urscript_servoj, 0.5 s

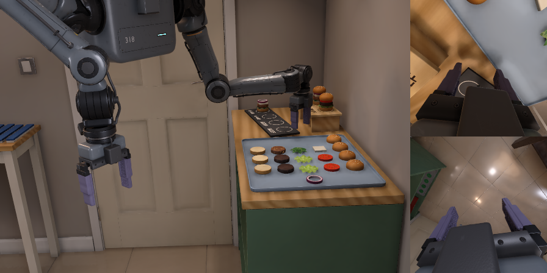R joints -46 123 10 122 -44 0 138, 352 -402 1045, 0 0 -100, 0 -100 0, 94. L joints 3 13 40 88 44 -102 -93, 302 606 921, 0 0 -100, -16 -99 0, 69. Torso joints 584. Base. Camera 1095 -907 1460, -62 71 -33, 76 64 -6
servoj([-0.8042, 2.1484, 0.1702, 2.1219, -0.7683, 0.0023, 2.4134]) # right
rq_move(0) # right
servoj([0.0502, 0.2337, 0.6975, 1.5276, 0.7657, -1.7770, -1.6297]) # left
rq_move(69) # left
set_torso([0.584])
set_base([0.000, 0.000, 0.0000])

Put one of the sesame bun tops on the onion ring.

servoj([-0.7998, 2.1469, 0.1681, 2.1230, -0.7702, 0.0036, 2.4124]) # right
servoj([0.3834, 0.3142, 0.5526, 1.1349, 0.8336, -1.6402, -1.5046]) # left
set_base([0.000, 0.000, 0.0002])
